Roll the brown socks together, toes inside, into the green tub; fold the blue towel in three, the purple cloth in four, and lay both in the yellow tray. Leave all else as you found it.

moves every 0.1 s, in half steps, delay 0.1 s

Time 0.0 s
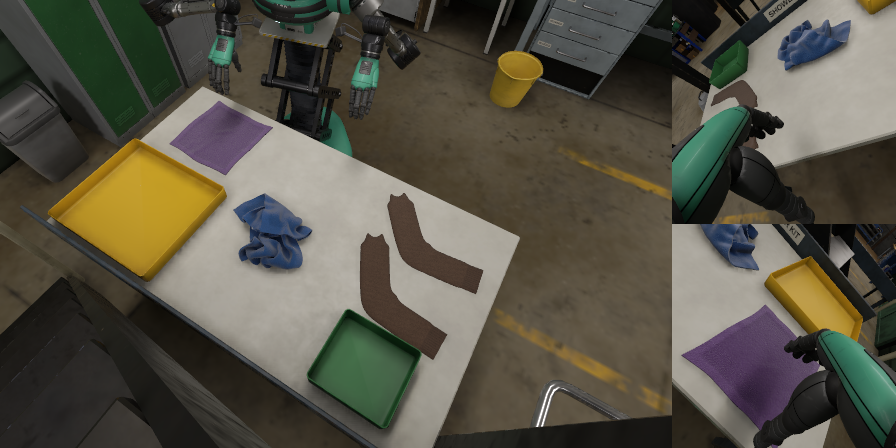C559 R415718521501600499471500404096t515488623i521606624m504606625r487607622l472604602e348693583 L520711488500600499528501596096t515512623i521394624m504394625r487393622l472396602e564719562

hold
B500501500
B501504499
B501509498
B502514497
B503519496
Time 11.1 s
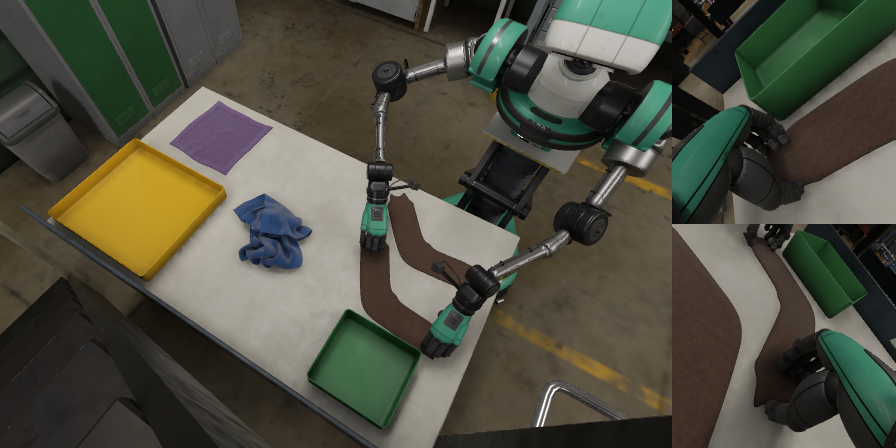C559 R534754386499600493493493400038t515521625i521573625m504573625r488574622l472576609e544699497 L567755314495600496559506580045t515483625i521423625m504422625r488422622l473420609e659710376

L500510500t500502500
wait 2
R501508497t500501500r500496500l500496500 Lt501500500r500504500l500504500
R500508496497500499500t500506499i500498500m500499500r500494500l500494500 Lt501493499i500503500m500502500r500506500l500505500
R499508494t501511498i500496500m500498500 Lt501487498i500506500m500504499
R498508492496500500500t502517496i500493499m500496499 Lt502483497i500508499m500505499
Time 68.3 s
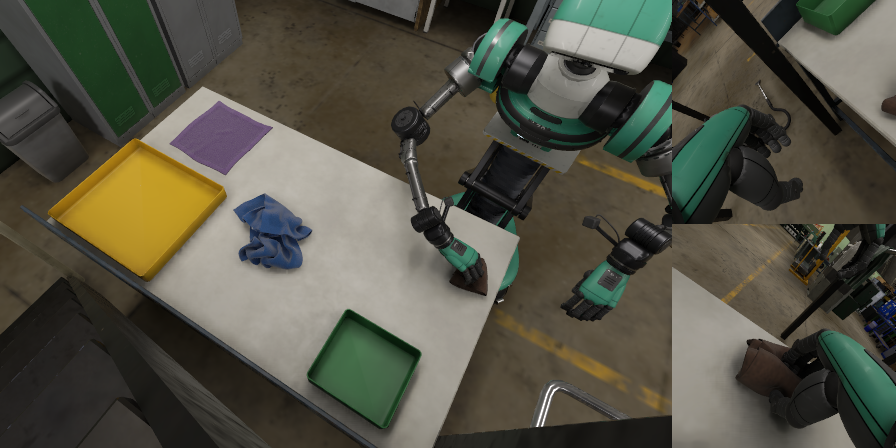C559 R596753362523596485580472447023t516533622i521570625m504571624r488570621l473572610e559713463 L646721329500600501562499578040t515481624i521425625m504426625r487425622l472423609e732713374

R507504496t500507499i500493499m500495500r500496500l500496500
R507504496t500507498r500496500
R507502496t500508498i500493499m500496499r500496500l500497500
R507504496t500508498i500493499m500496499r500496500l500497500
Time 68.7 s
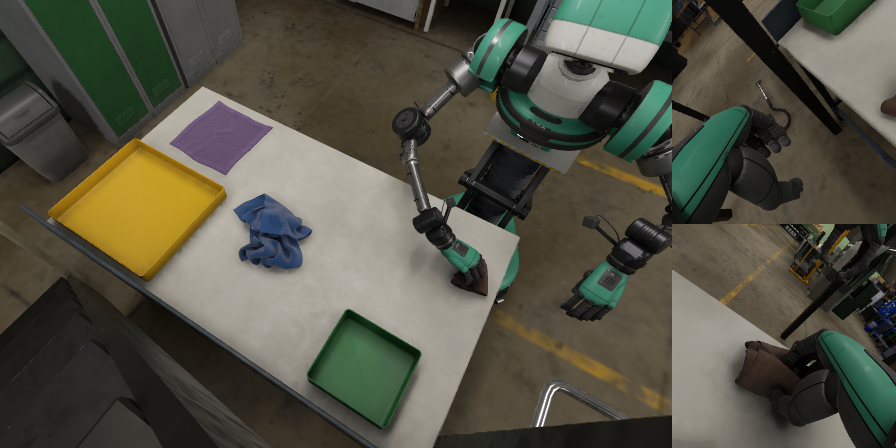C559 R597753362523596485580472447018t516534622i521566625m504568625r487566622l473567610e560714463 L646721329500600501562499578040t515481624i521425625m504426625r487425622l472423609e732713374

R507504496
R507504496i499493498m500496499
R505504497t500509497i499493498r500498500l500499500
Rm501496499l500499500
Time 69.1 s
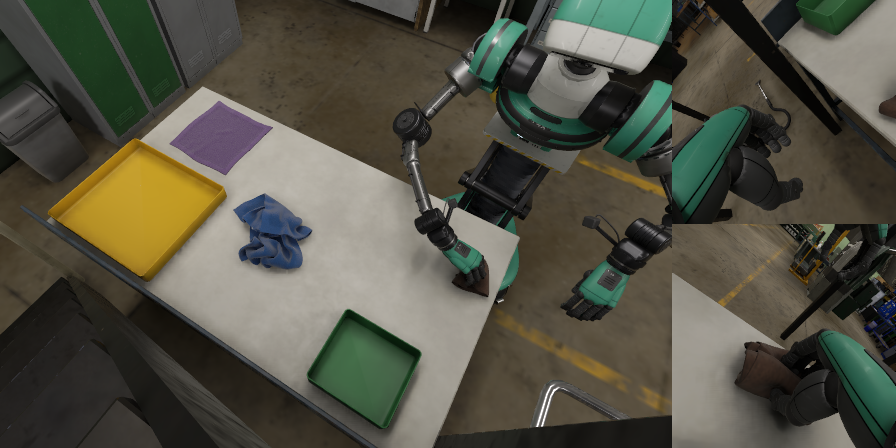C559 R598753361523596485580472447016t516534623i521565625m504566625r487563622l472564610e560714462 L646721329500600501562499578040t515481624i521425625m504426625r487425622l472423609e732713374

hold
hold
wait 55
R500492500
R500480500
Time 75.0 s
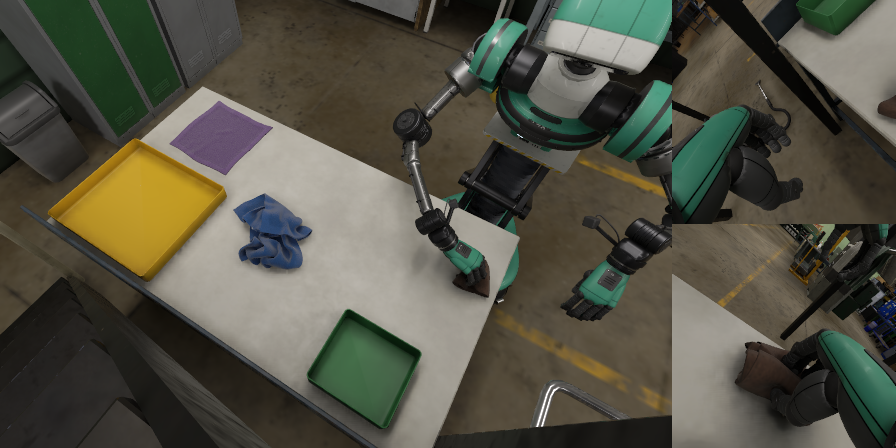C559 R598753361523596485580472447016t516534622i521565625m504565625r487562622l472563610e560714462 L646721329500600501562499578040t515481624i521425625m504426625r487425622l472423609e732713374

R497460499500502500500
R491444501499506498500i500493499
R473438505497516499500
R451446511496526498500t501509498l500499500
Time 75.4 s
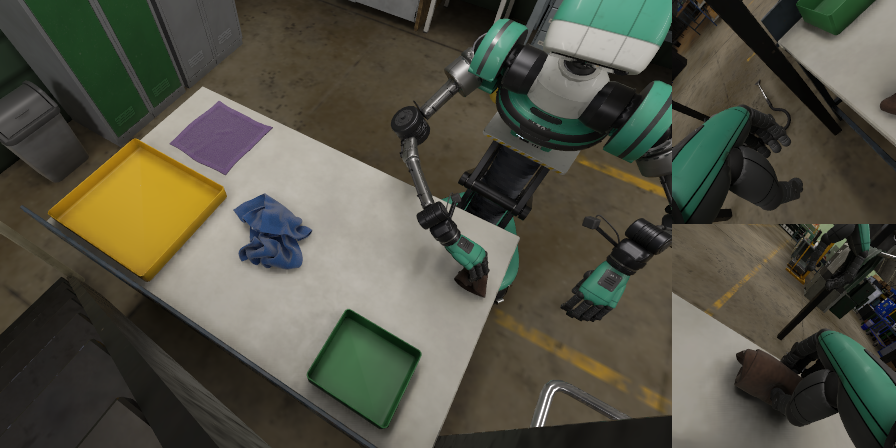C559 R597744361523596484578472445014t516535622i521565625m505565624r487562622l472563610e559712462 L646721328500600501562499578040t515481624i521425625m504426625r487425622l472423609e732713374

R428454515494538497500i500493498m500497500r500498499
R415464518494546497500i500492498
R409466519492550495500t501510497m500496499r500497500l500499500e465486574
R409468519491550496500m500495499l500498500
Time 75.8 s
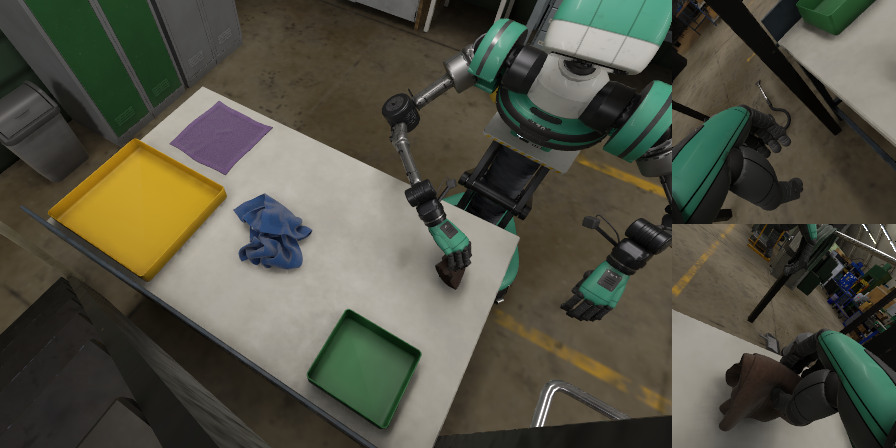C559 R582735364519595474559468426014t515535623i521564625m505565625r487561622l472562610e552709473 L646721329500600501562499578040t515481624i521425625m504426625r487425622l472423609e732713374

R409468519492550498500t501511497i499492498
R411468518494550497500
R410468516492550495500i499491497r500498499
R410470516491550496500t502512496m500495498r500497499l500499500
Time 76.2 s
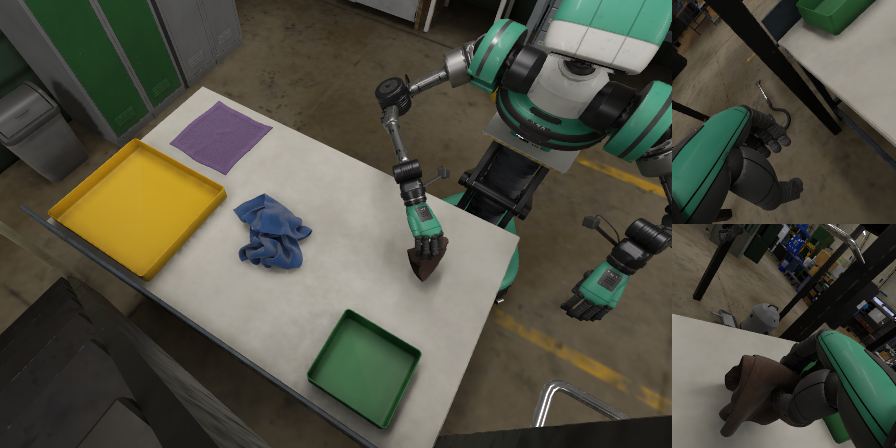C559 R563728367510593463529462412013t514535623i521564626m504564626r487560622l472561610e547706487 L646721329500600501562499578040t515481624i521425625m504426625r487425622l472423609e732713374

R414468516492550498500
R421470516494546497500
R439478511496534498500
R459486506497524499500
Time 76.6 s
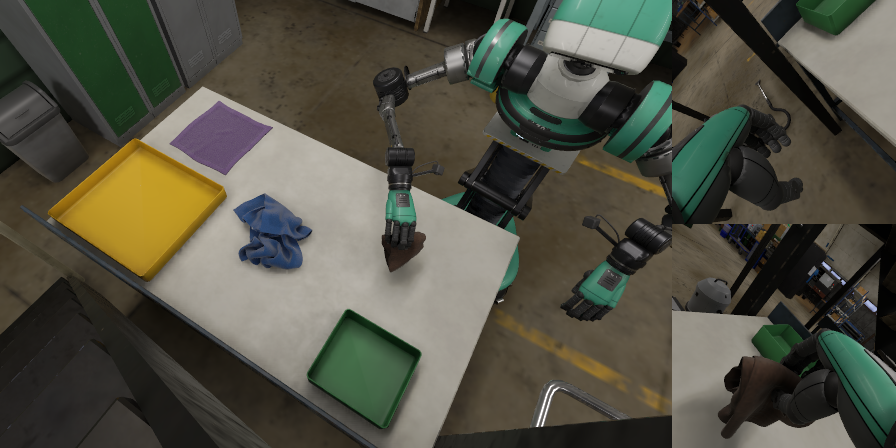C559 R545722370499590457498457410013t514535623i520563625m504563625r487559622l472560610e545704495 L646721329500600501562499578040t515481624i521425625m504426625r487425622l472423609e732713374

R480492502
hold
hold
R501500502
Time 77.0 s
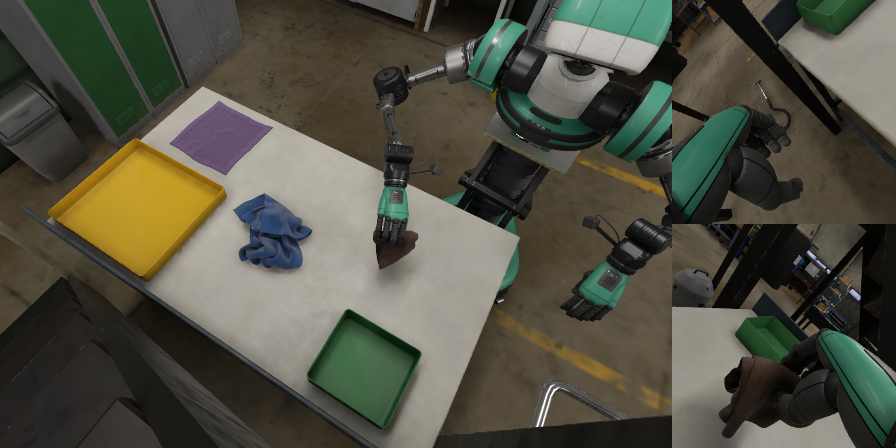C559 R542721371496590457492456410013t514535623i520563625m504563625r487559622l472560610e545704497 L646721329500600501562499578040t515481624i521425625m504426625r487425622l472423609e732713374

hold
hold
R500500500499502498500
B501498504
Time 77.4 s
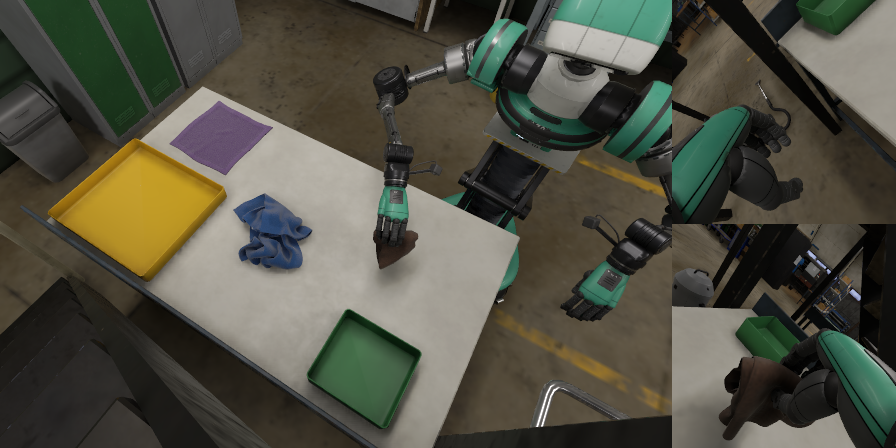C559 R542721371496590457492456410013t514535623i520563625m504563625r487559622l472560610e545704497 L646721329500600501562499578040t515481624i521425625m504426625r487425622l472423609e732713374

B503492514
B506482529
B510473544
B513466557
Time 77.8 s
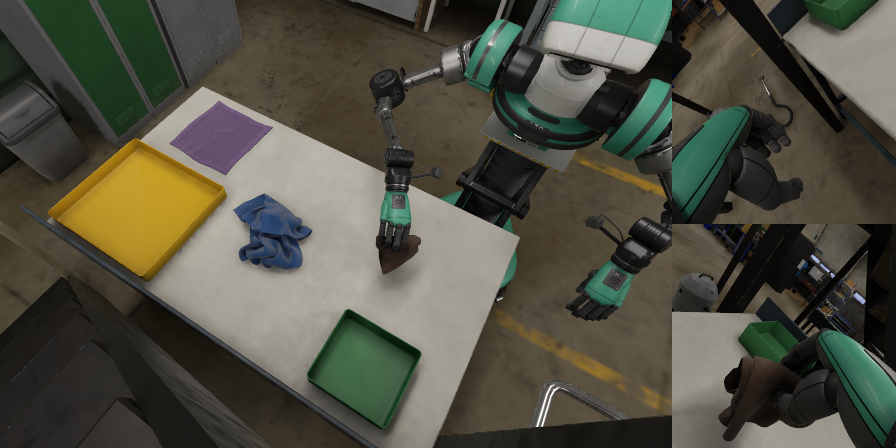C559 R543721365498590456496456410013t514535623i520563625m504563625r487559622l472560610e541704493 L650721329500600501558499582040t515481624i521425625m504426625r487425622l472423609e732713378

R494502501500500500500 B516460567
B518456573
B519455576
B518456576
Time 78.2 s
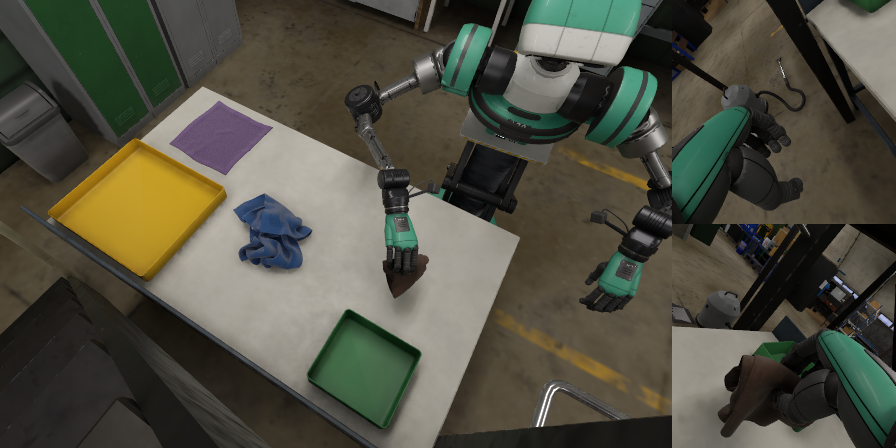C559 R547721349507590457513456411013t515535623i520563625m504563625r487559622l472560610e523704475 L659721334500600501541499591040t515481624i521425625m504426625r487425622l472423609e732713396

B517459572
B515463563
B512469551
B508477538
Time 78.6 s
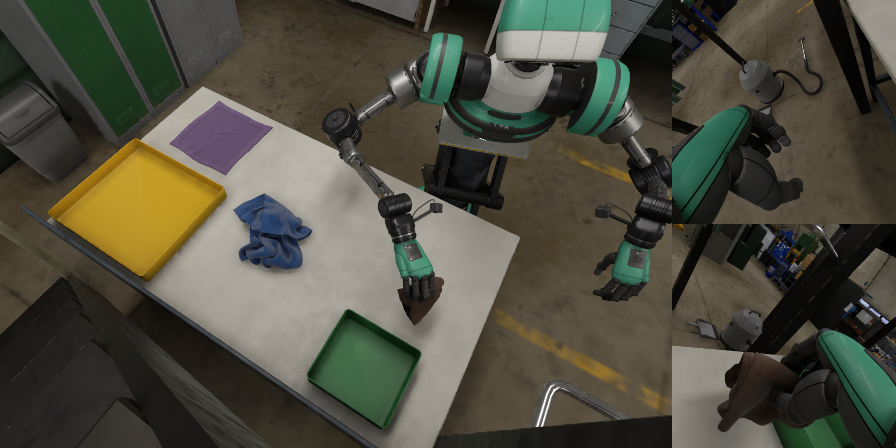C559 R556721333515590459530456415013t515535623i520563625m504563625r487559622l472560610e507704451 L668721340500600501522499597040t515481624i521425625m504426625r487425622l472423609e727713416

B505487523
hold
hold
hold
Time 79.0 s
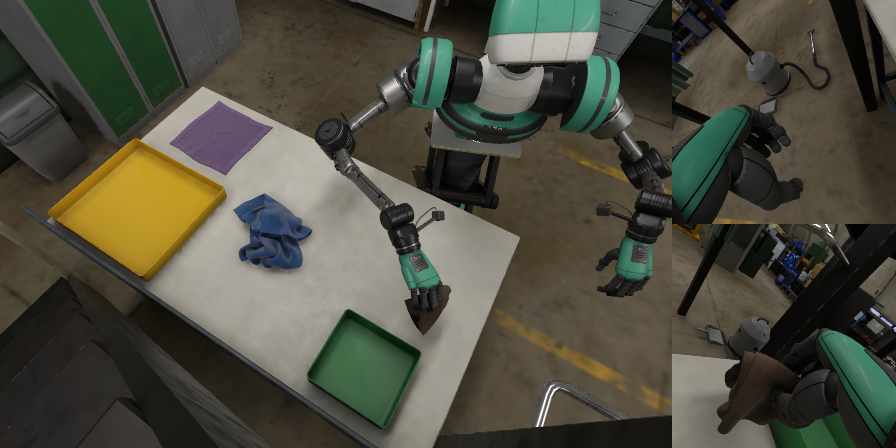C559 R559721329517590460535456417013t516535623i520563625m504563625r487559622l472560610e502704441 L671721342500600501517499599040t515481624i521425625m504426625r487425622l472423609e724713423

hold
hold
hold
hold
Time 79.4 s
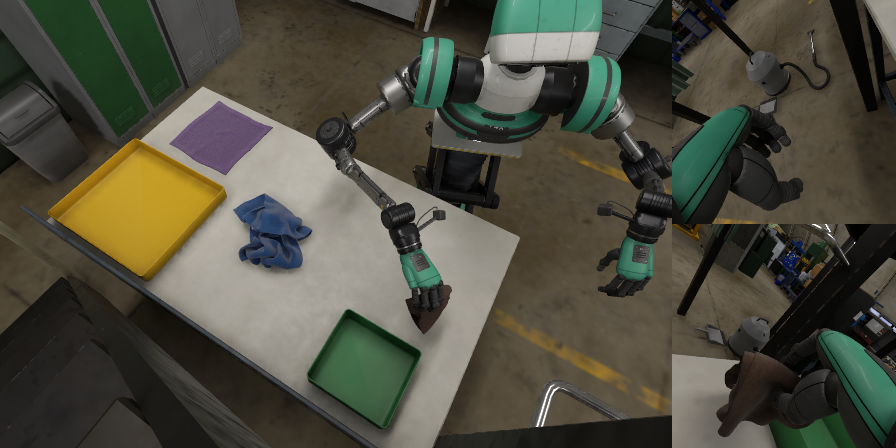C559 R559721329517590460535456417013t516535623i520563625m504563625r487559622l472560610e502704442 L671721342500600501517499599040t515481624i521425625m504426625r487425622l472423609e725713423

hold
hold
hold
hold
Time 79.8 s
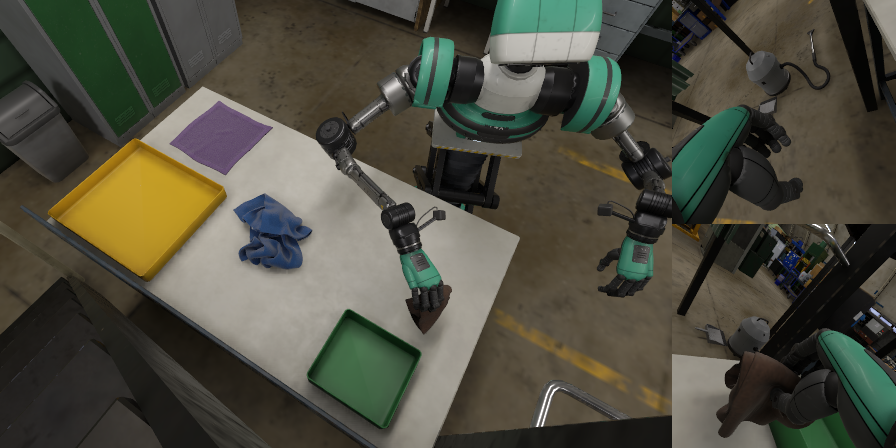C559 R559721329517590460535456417013t516535623i520563625m504563625r487559622l472560610e502704442 L671721342500600501517499599040t515481624i521425625m504426625r487425622l472423609e725713423

hold
hold
hold
hold
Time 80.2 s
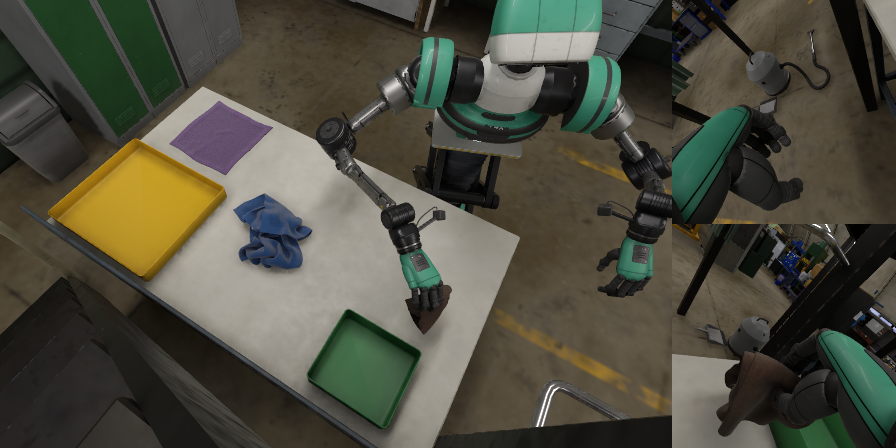C559 R559721329517590460535456417013t516535623i520563625m504563625r487559622l472560610e502704442 L671721342500600501517499599040t515481624i521425625m504426625r487425622l472423609e725713423

hold
hold
hold
hold
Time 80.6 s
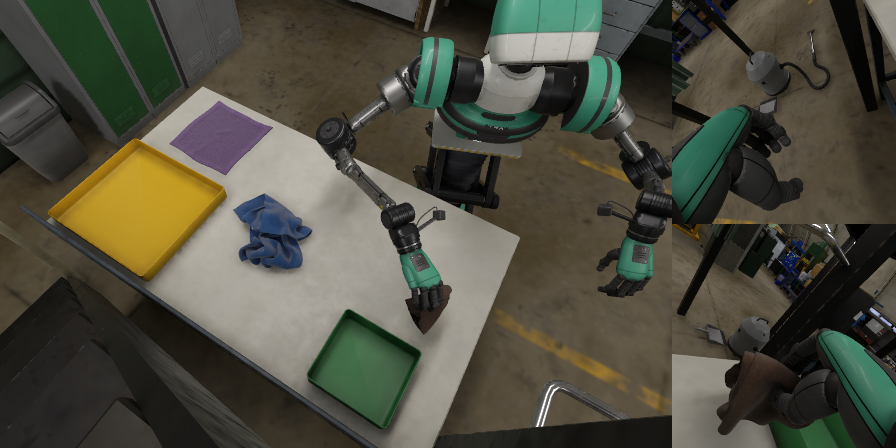C559 R559721329517590460535456417013t516535623i520563625m504563625r487559622l472560610e502704442 L671721342500600501517499599040t515481624i521425625m504426625r487425622l472423609e725713423

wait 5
R488498491497506499500 Lt500499500m500501500r500502500l500502500
R472498477496512500500 Lm499500500r500504500l500504500
R452496459493524500500 Lt501494500i500502500m500501500
R436494443488532500500 Lt500498500m500502500
R424494434487538501500 Li500501500m500501500
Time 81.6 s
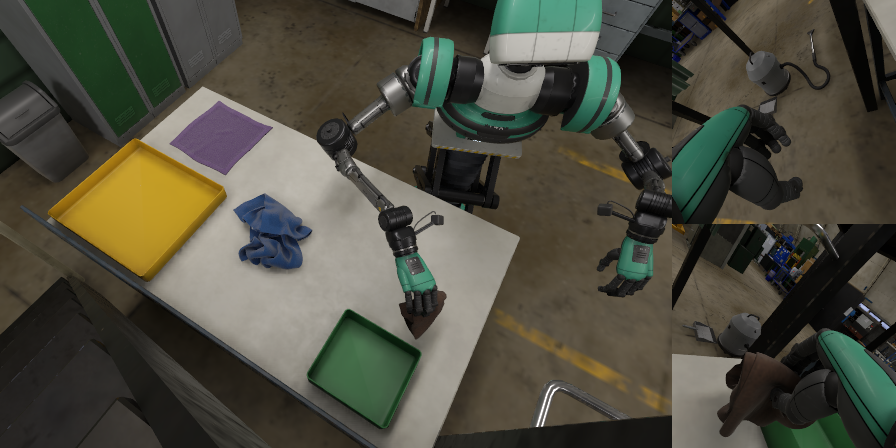C559 R553721324514589456527454416013t516535623i520563625m504563625r487559622l472560610e503705441 L671721342500600501517499599038t515480624i521426625m504426625r488428622l472426609e725713423

R418494428484540500500 Lt500494499i500504500m500503500
R415494427484542500500 Lt500501500i500500501m500499500
R416494424484542500500 Lt500495500i500502500m500502500
R416494424485544502500 Lt500502501
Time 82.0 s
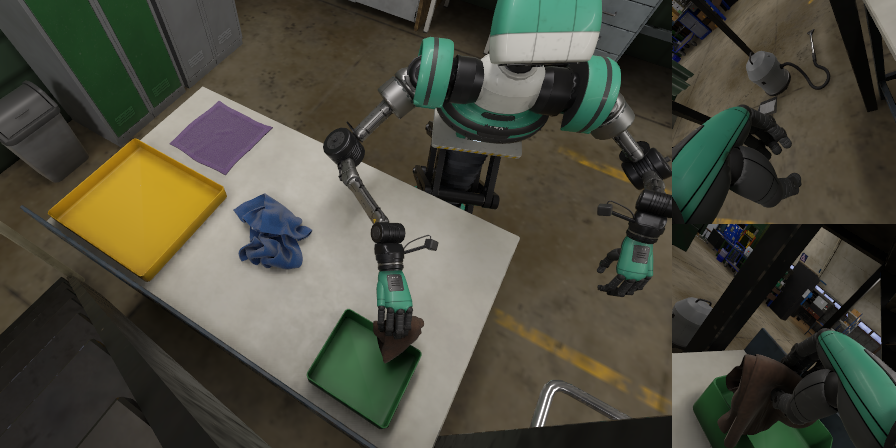C559 R537720310501584446504446416013t515535623i520563625m504563625r487559622l472560610e509709436 L671721342500600501517499599031t515475624i521429625m504428625r488429622l472427609e725713423

R417496426487542501500 Lt500496499i500504499
R426508434487538501500 Lt500502500i500501500
R440524445489530502500
R464550463494520501500
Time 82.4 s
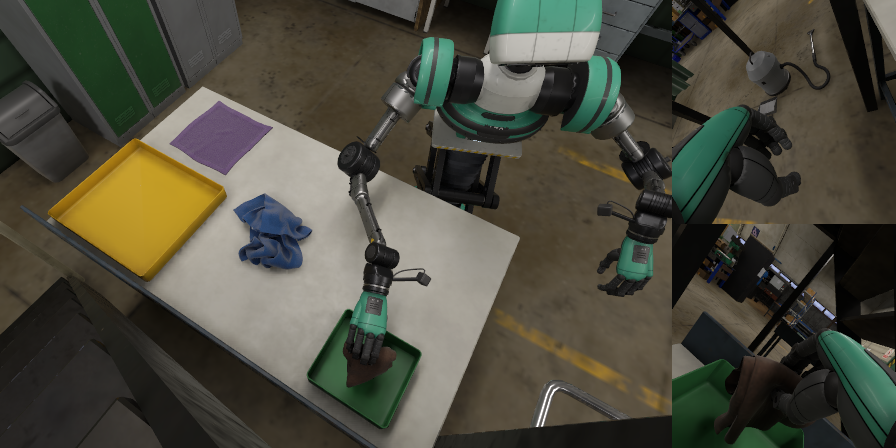C559 R519719295485579441481439423013t514535623i520563625m504563625r487559622l472560610e519712425 L671721342500600501517499599028t515474624i521431625m504429625r488429622l472427609e725713423

R481568479
R495580496503504498500e520514495
R501574509511502496500e507508500
R508562521521502492500
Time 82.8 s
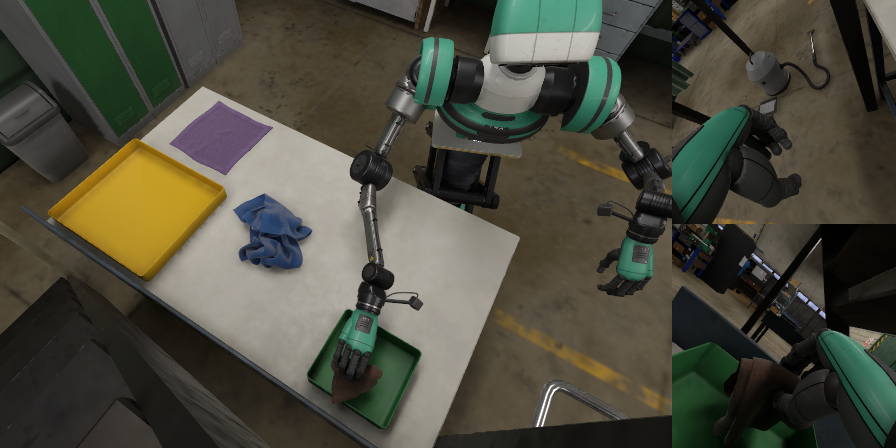C559 R514732290480578441474438426013t514535623i520563625m504563625r487559622l472560610e527714421 L671721342500600501517499599031t515476624i521430625m504429625r488429622l472427609e725713423

R510552529527500491500
R508540530529500490500
R506530526527500491500
R506516518519500493500
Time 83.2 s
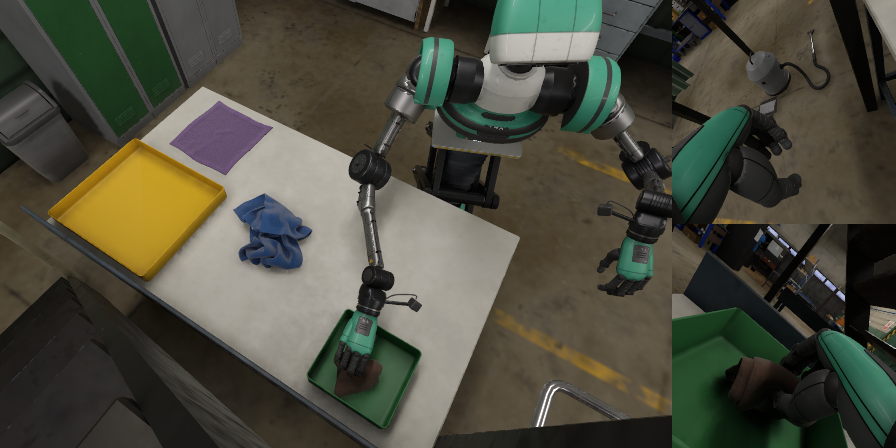C559 R515744295484588455471453417013t514535623i520563625m504563625r487559622l472560610e526714422 L671721342500600501517499599031t515476624i521430625m504429625r488429622l472427609e725713423

R506510510512500497500i500492498
R502502503506500499500t502505498i500497499m500500499r500504500l500505500
Rt501492501i501507500m500508500r500510500l500510501
R499496498t501483501i500514500m500514500r501515500l500516500
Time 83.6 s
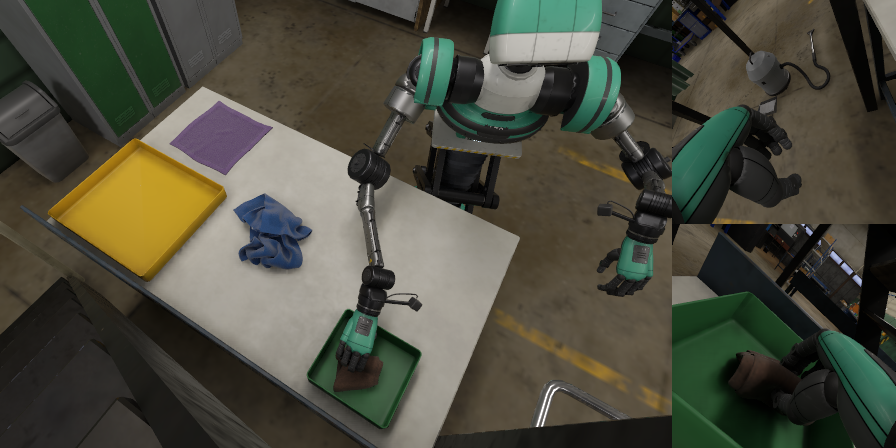C559 R517747298487593465469462413014t514534623i521563625m504563625r487560622l472560610e525713422 L671721342500600501517499599031t515476624i521430625m504429625r488429622l472427609e725713423

R498498497t501482501i500514500m500513500l500512500
R498498497t501485500i500510500r500510500l500510499
R499498498t500494500i500503500l500506499
R499494498t500499500
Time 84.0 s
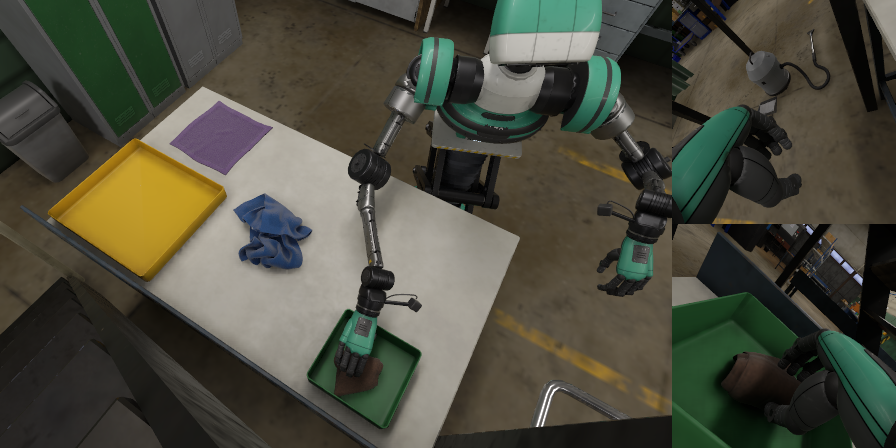C559 R516746297487593465469463413046t515516624i521577625m504577625r488575622l472576610e525712421 L671721342500600501517499599031t515476624i521430625m504429625r488429622l472427609e725713423

R499490498t500502500
R499476498
R501458502m500499500
R505436509503500498500
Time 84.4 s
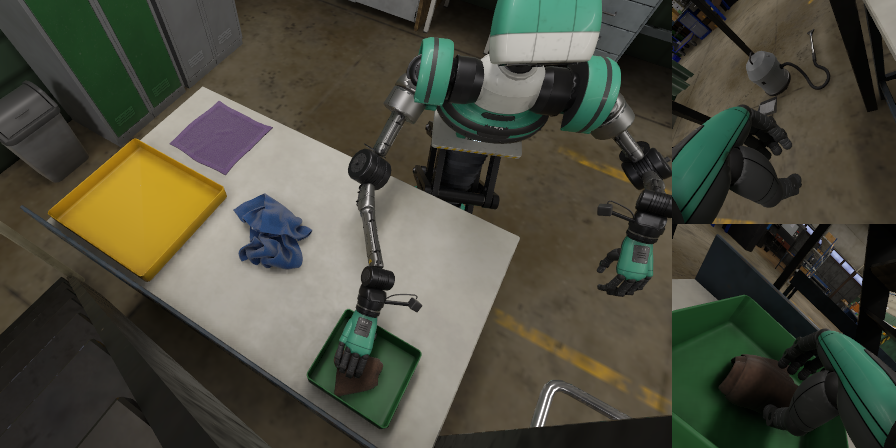C559 R516744297487593465469463412047t515516624i521578625m504578625r487578622l472580609e525712421 L671721342500600501517499599031t515476624i521430625m504429625r488429622l472427609e725713423

R510422517507498496500
R516414528511494496500 L493500500500502500500
R522420538514490496500t500503500i500498500m500498500r500497500l500496500e469474507 L482502497500506500500
R526440545515480498500t500502500i500499500m499500500r500496500 L455504492502516499500
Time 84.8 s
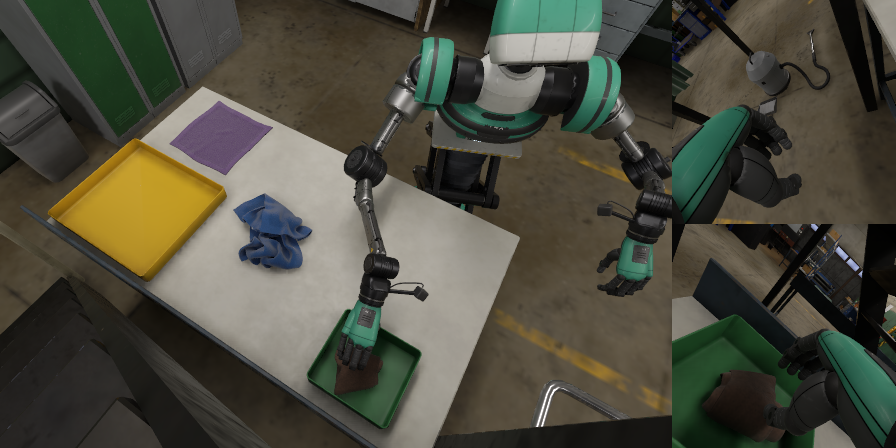C559 R518730300490594468470467411046t515516624i521578625m504577625r487578622l472580609e522709421 L671721342500600501517499598031t515476624i521430625m504429625r488429622l472427609e724713423

R529464548513472499500t500507499i500497500m500499500 L428506484503526498500
R529488548512466500500t500503500i500497500m500497500 L404508480503534498500
R529502548509462499500t500505500m500499500 L392512475502540496500
R530508550509460499500t499499500m500499500 L386512477502542496500
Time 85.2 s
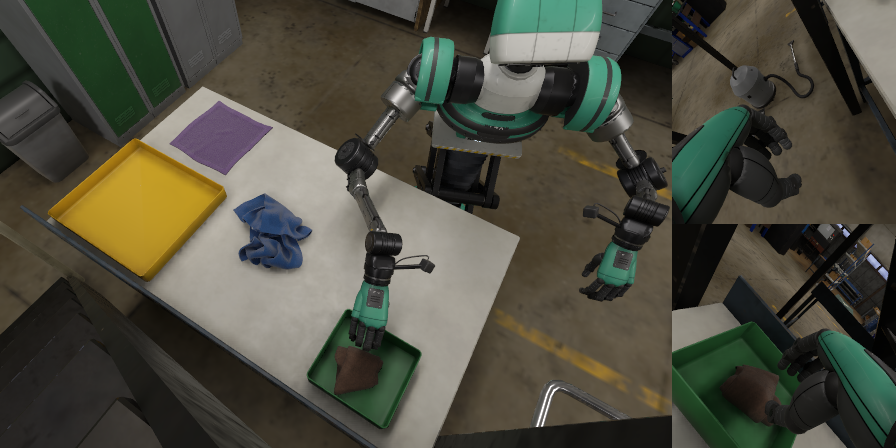C559 R524721310495597475486475404039t516521624i521575625m504576625r487574622l472576609e515706425 L658723340502600503533496594031t515476624i521430625m504429625r488429622l472427609e717714414

R530506550509460499500t500502500i500499500 L385512475503542498500
R531506549507460500500t500498500m500499500 L385512478503542498500
R531508549508460502500 L386512477502542499500
R530508547510460501500 L386512477502542499500
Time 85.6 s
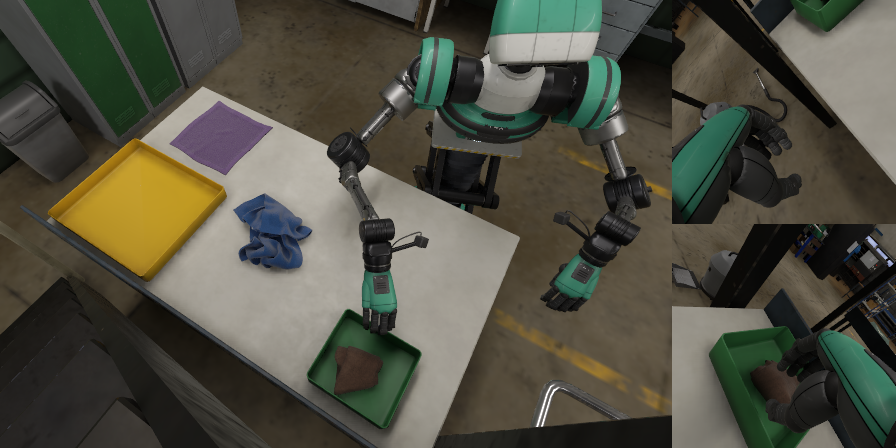C559 R531722320500598480513480403037t515522624i521573625m504574625r487574622l472576609e510707432 L635726335506600505559492580031t515476624i521430625m504429625r488429622l472427609e702715401

R529506548509460499500 L385512475503542498500
R530506547509460499500 L384512476503542498500
R530506547509460499500 L385512478503542498500
R530508547509462499500 L390514479503540501500
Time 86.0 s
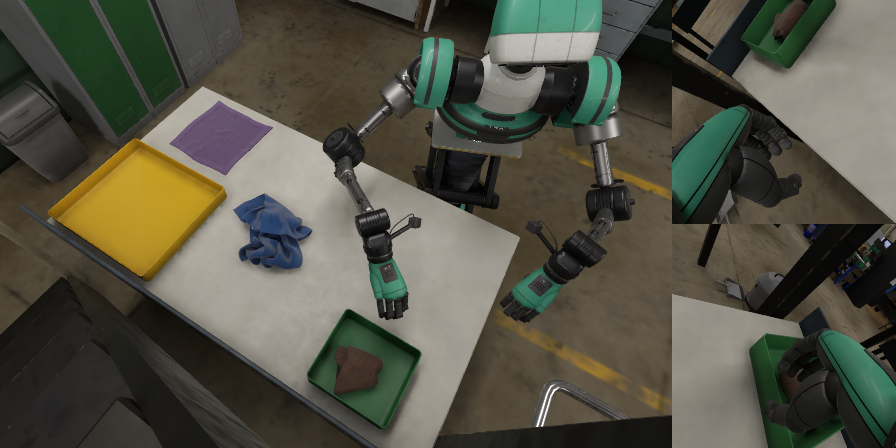C559 R537724330503599486540486410038t515520624i521573625m504574625r487574622l472576609e507707435 L611728330510599506580489559031t515476624i521430625m504429625r488429622l472427609e683712391

R526506545507464500500 L399512478503538501500
R522504533505472501500 L421510484502528499500
R515502521504482500500 L447506489500520500500
L476504495
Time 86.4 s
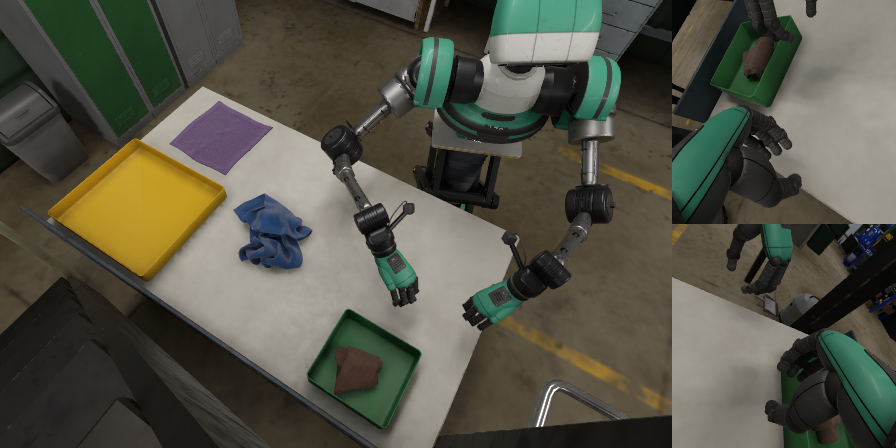C559 R543725339505600492561490422038t515520624i521573625m504574625r487574622l472576609e506707437 L591730325513599505592486536031t515476624i521430625m504429625r488429622l472427609e664704386

R502500503502496499500
L500500500
R500498500500500500500
L498500501500500500500
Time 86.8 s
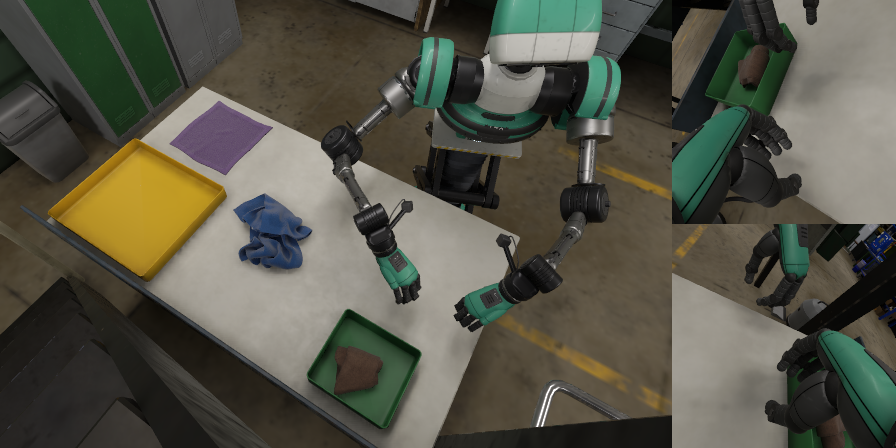C559 R544725340506600493565491424038t515520624i521573625m504574625r487574622l472576609e506707437 L588731325513599505594486533031t515476624i521430625m504429625r488429622l472427609e661702386

B499497498
B498490495
B497483491
R495500503 B496476487
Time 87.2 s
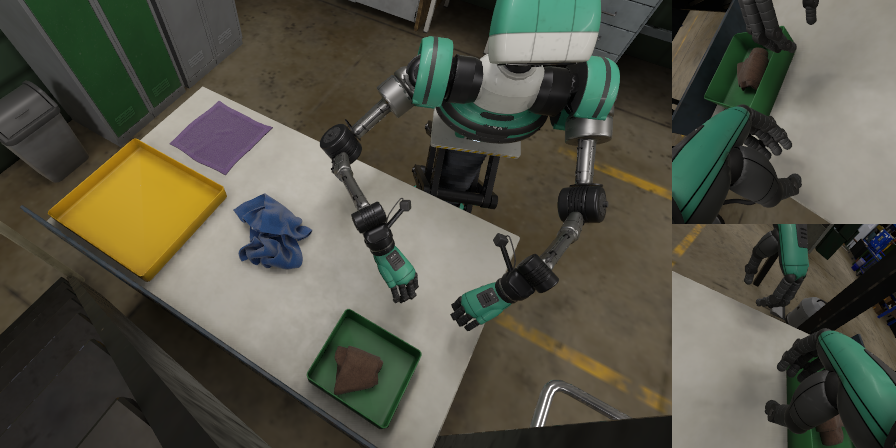C559 R541725341505600493564492423038t515520624i521573625m504574625r487574622l472576609e505707438 L585731326513599505594487532031t515476624i521430625m504429625r488429622l472427609e659702386

B494469483
L498498501 B492463479
B491458477
B490453474
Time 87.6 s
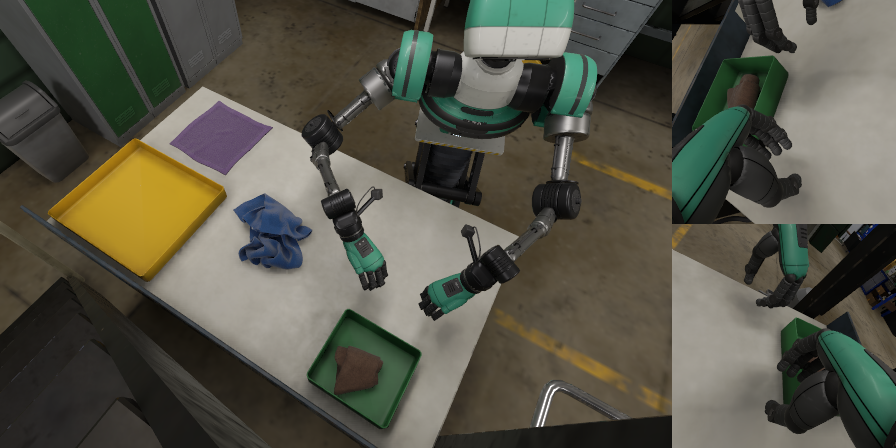C559 R521725351505600493560491420038t515520624i521573625m504574625r487574622l472576609e492707448 L564731333513599504595486527031t515476624i521430625m504429625r488429622l472427609e643702389

B490449472
B489446470
B488443468
B487441467
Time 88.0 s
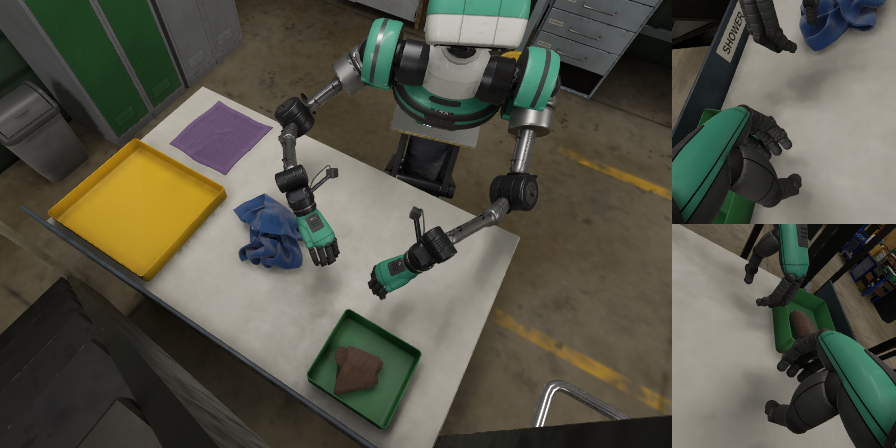C559 R491725367505600493553491416038t515520624i521573625m504574625r487574622l472576609e471707466 L533731346514599503597486519031t515476624i521430625m504429625r488429622l472427609e617702395

B487441467
L499498503 B487442468
B488443468
B488444469
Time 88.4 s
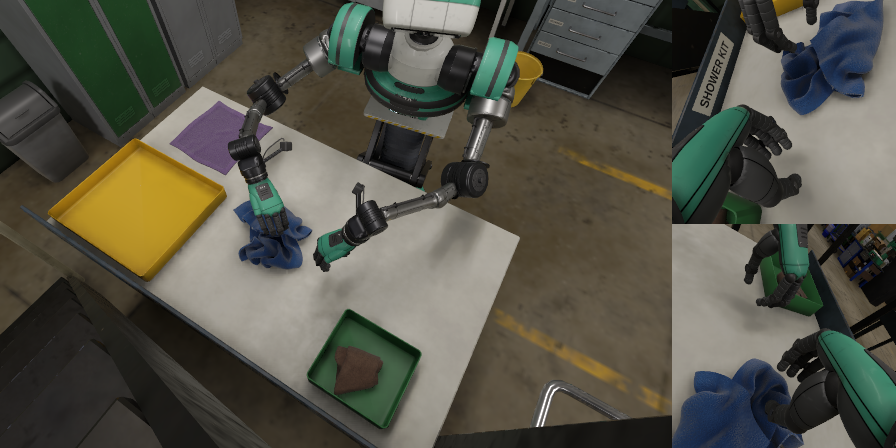C559 R459725390504600492545491411038t515520624i521573625m504574625r487574622l472576609e448707490 L498731364514599501599486510031t515476624i521430625m504429625r488429622l472427609e587702405

B489447470
B490451473
B491455475
B492460478
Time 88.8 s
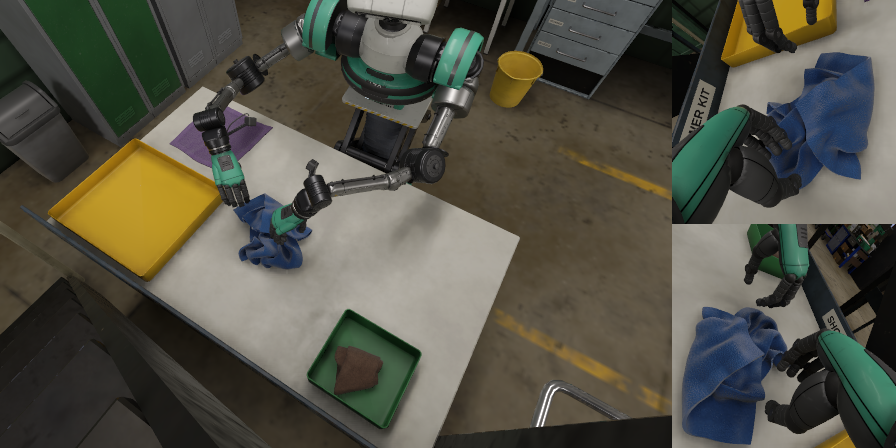C559 R432725412504600492537491408038t515520624i521573625m504574625r487574622l472576609e429707513 L469731383514599500599486502031t515476624i521430625m504429625r488429622l472427609e561702416

B493466481
B495473485
B496479489
B497486492
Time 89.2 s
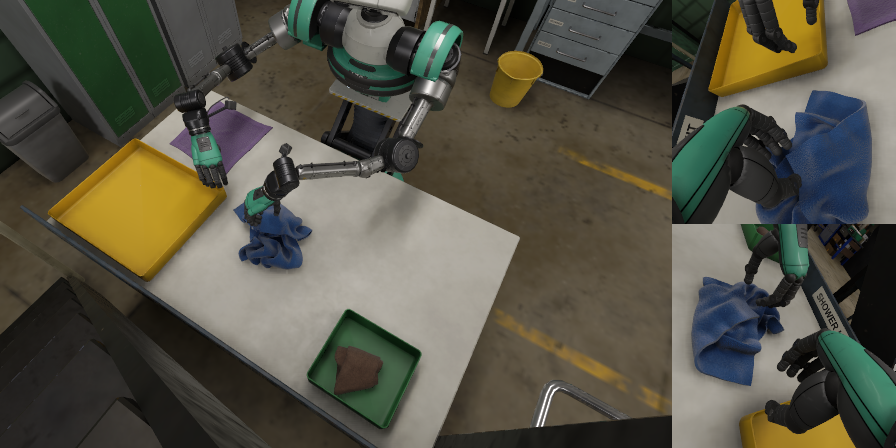C559 R416725426503600491533491406038t515520624i521573625m504574625r487574622l472576609e418707529 L452731396514599499599486496031t515476624i521430625m504429625r488429622l472427609e544702425

hold
hold
hold
hold
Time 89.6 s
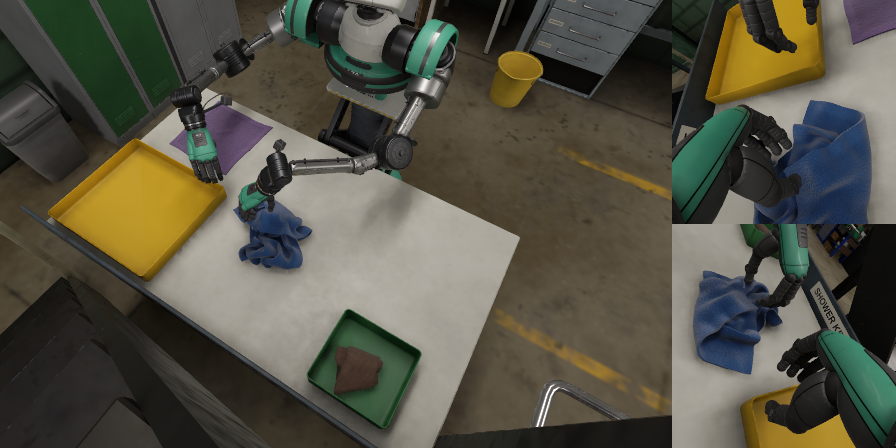C559 R414725429503600491532491406038t515520624i521573625m504574625r487574622l472576609e415707533 L449731398514599499599486495031t515476624i521430625m504429625r488429622l472427609e540702428

hold
hold
L500506500
L503516498
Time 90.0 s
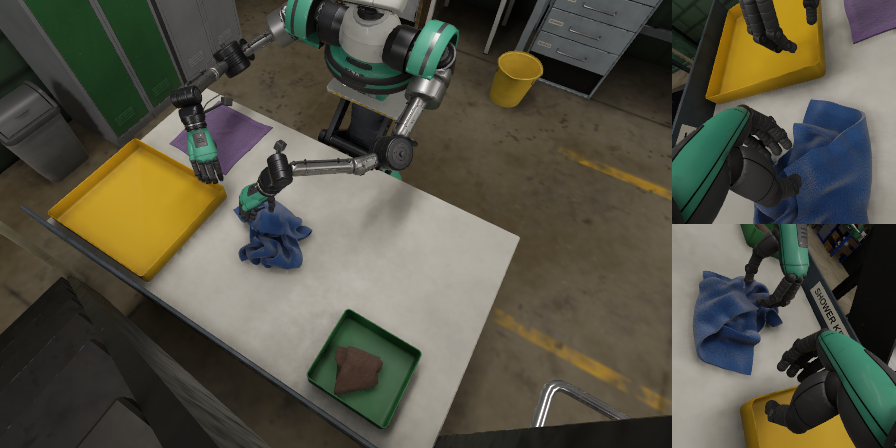C559 R414725429503600492532491406038t515520624i521573625m504574625r487574622l472576609e415707533 L449731398514599499599486495031t515476624i521430625m504429625r488429622l472427609e540702428

L502532496
L501542495
L501548495
L502546496
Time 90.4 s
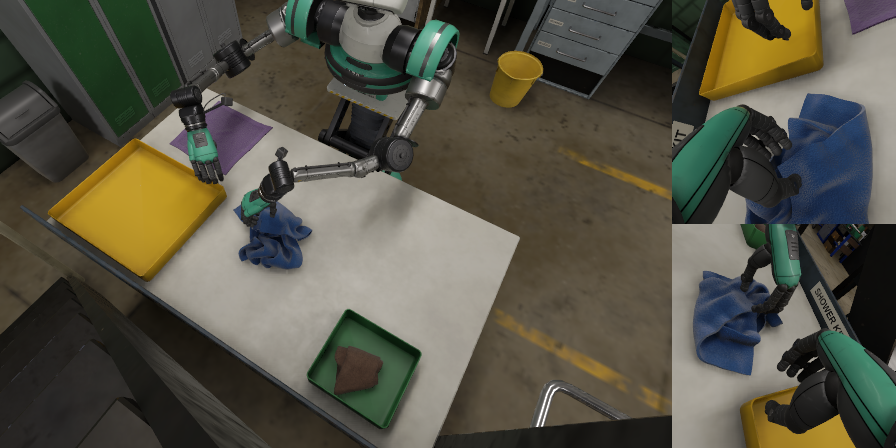C559 R414725429503600492532491406038t515520624i521573625m504574625r487574622l472576609e415707533 L450738397514599499599486495031t515476624i521430625m504429625r488429622l472427609e540704428

L502534496
L503520498499500498500t500498500i500502500m500502500r500503500l500503500
L504508500500500496500t500497500m500501500r500506500l500506500
L504502500500500496500t501491498i500505499m500502499
